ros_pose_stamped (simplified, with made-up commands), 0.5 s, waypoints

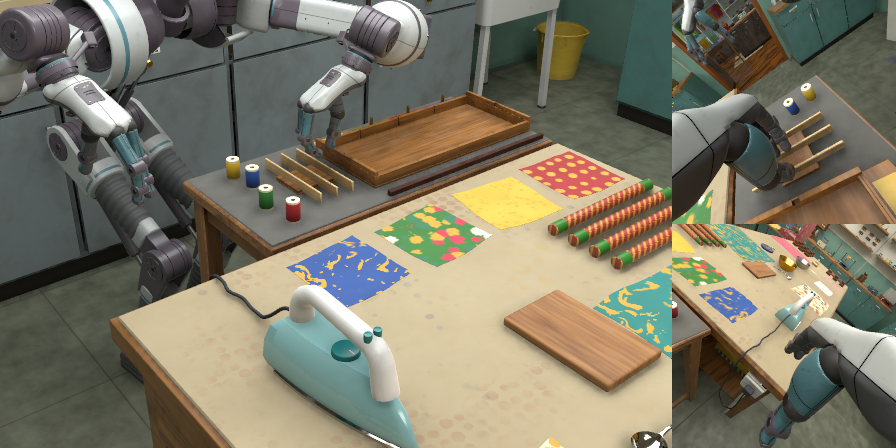R 603 -574 188, 0 0 -100, 100 0 0, 119, tips 21 -14 152, 30 130 154, 6 130 155. L 644 -80 72, 0 0 -100, 27 96 0, 20, tips 21 -38 153, 30 -78 155, 6 -78 155. Base. Camera 1597 -1317 808, -51 69 -51, 80 60 0
right_pose: {position: {x: 0.6027, y: -0.5742, z: 0.1882}, orientation: {x: 0.707, y: 0.707, z: 0.000, w: 0.000}}
right_gripper: {position: 0.1190}
right_thumb: {thumb_x: 0.0213, thumb_y: -0.0135, thumb_z: 0.1519}
right_index: {index_x: 0.0300, index_y: 0.1295, index_z: 0.1536}
right_middle: {middle_x: 0.0057, middle_y: 0.1302, middle_z: 0.1545}
left_pose: {position: {x: 0.6440, y: -0.0799, z: 0.0719}, orientation: {x: -0.136, y: -0.991, z: 0.002, w: 0.001}}
left_gripper: {position: 0.0197}
left_thumb: {thumb_x: 0.0213, thumb_y: -0.0378, thumb_z: 0.1530}
left_index: {index_x: 0.0297, index_y: -0.0777, index_z: 0.1545}
left_middle: {middle_x: 0.0060, middle_y: -0.0781, middle_z: 0.1547}
base: {forward: 0.0000, left: 0.0000, turn_left: 0.000}

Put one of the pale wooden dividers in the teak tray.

right_pose: {position: {x: 0.6028, y: -0.5743, z: 0.1881}, orientation: {x: 0.707, y: 0.707, z: 0.000, w: 0.000}}
left_pose: {position: {x: 0.6448, y: -0.0756, z: 0.0342}, orientation: {x: -0.136, y: -0.991, z: 0.002, w: 0.001}}
left_gripper: {position: 0.0202}
left_thumb: {thumb_x: 0.0215, thumb_y: -0.0375, thumb_z: 0.1531}
left_index: {index_x: 0.0297, index_y: -0.0779, index_z: 0.1546}
